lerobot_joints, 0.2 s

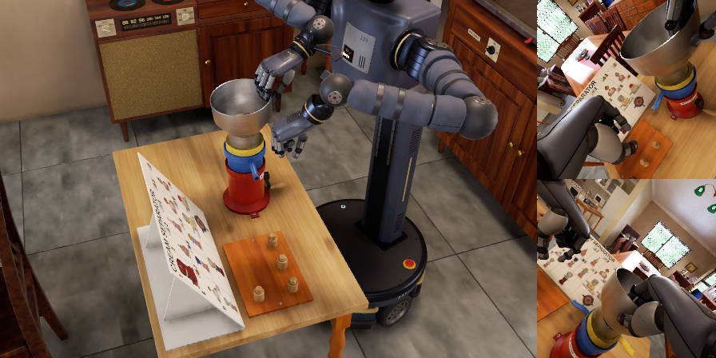R joints 119 9 -97 120 59 -95 111, 463 49 341, 37 -2 -93, 93 1 37, 0, tips 16 41 124, 21 60 125, 4 50 125, -12 51 122, -28 58 109. L joints 107 62 -94 108 96 -62 8, 530 222 303, -1 0 -100, -77 64 1, 8, tips 15 -31 124, 15 -63 126, 7 -43 75, -10 -40 66, -21 -39 60. Torso joints 706. Base. Camera 1229 1145 1228, -43 -62 -66, -82 57 0
{"right_j1.pos": 118.7, "right_j2.pos": 9.1, "right_j3.pos": -97.5, "right_j4.pos": 120.5, "right_j5.pos": 58.7, "right_j6.pos": -95.3, "right_j7.pos": 111.0, "right_grip.pos": 0, "right_thumb_x.pos": 16.1, "right_thumb_y.pos": 41.0, "right_thumb_z.pos": 123.7, "right_index_x.pos": 21.1, "right_index_y.pos": 60.0, "right_index_z.pos": 124.9, "right_middle_x.pos": 3.8, "right_middle_y.pos": 50.4, "right_middle_z.pos": 124.9, "right_ring_x.pos": -12.2, "right_ring_y.pos": 51.5, "right_ring_z.pos": 122.0, "right_little_x.pos": -27.7, "right_little_y.pos": 58.4, "right_little_z.pos": 108.8, "left_j1.pos": 106.6, "left_j2.pos": 62.3, "left_j3.pos": -93.9, "left_j4.pos": 108.2, "left_j5.pos": 96.3, "left_j6.pos": -61.5, "left_j7.pos": 7.8, "left_grip.pos": 8, "left_thumb_x.pos": 15.0, "left_thumb_y.pos": -30.6, "left_thumb_z.pos": 124.5, "left_index_x.pos": 15.1, "left_index_y.pos": -63.2, "left_index_z.pos": 125.8, "left_middle_x.pos": 6.6, "left_middle_y.pos": -43.5, "left_middle_z.pos": 74.6, "left_ring_x.pos": -9.7, "left_ring_y.pos": -40.0, "left_ring_z.pos": 66.0, "left_little_x.pos": -21.0, "left_little_y.pos": -38.8, "left_little_z.pos": 59.7, "t1.pos": 705.7, "forward.pos": 0.0, "left.pos": 0.0, "turn_left.pos": 0.0}

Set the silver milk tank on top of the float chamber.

{"right_j1.pos": 118.4, "right_j2.pos": 9.0, "right_j3.pos": -98.0, "right_j4.pos": 120.4, "right_j5.pos": 57.9, "right_j6.pos": -95.1, "right_j7.pos": 111.1, "right_grip.pos": 1, "right_thumb_x.pos": 13.6, "right_thumb_y.pos": 55.2, "right_thumb_z.pos": 117.8, "right_index_x.pos": 20.9, "right_index_y.pos": 54.6, "right_index_z.pos": 123.2, "right_middle_x.pos": 4.2, "right_middle_y.pos": 46.6, "right_middle_z.pos": 122.8, "right_ring_x.pos": -12.1, "right_ring_y.pos": 51.1, "right_ring_z.pos": 121.8, "right_little_x.pos": -26.9, "right_little_y.pos": 57.5, "right_little_z.pos": 108.8, "left_j1.pos": 106.6, "left_j2.pos": 62.3, "left_j3.pos": -93.9, "left_j4.pos": 108.3, "left_j5.pos": 96.3, "left_j6.pos": -61.5, "left_j7.pos": 7.9, "left_grip.pos": 8, "left_thumb_x.pos": 15.2, "left_thumb_y.pos": -31.1, "left_thumb_z.pos": 124.5, "left_index_x.pos": 14.8, "left_index_y.pos": -62.5, "left_index_z.pos": 125.7, "left_middle_x.pos": 6.6, "left_middle_y.pos": -43.5, "left_middle_z.pos": 74.8, "left_ring_x.pos": -9.7, "left_ring_y.pos": -40.1, "left_ring_z.pos": 66.0, "left_little_x.pos": -20.8, "left_little_y.pos": -38.7, "left_little_z.pos": 59.8, "t1.pos": 705.8, "forward.pos": -0.2, "left.pos": 0.0, "turn_left.pos": 0.0}
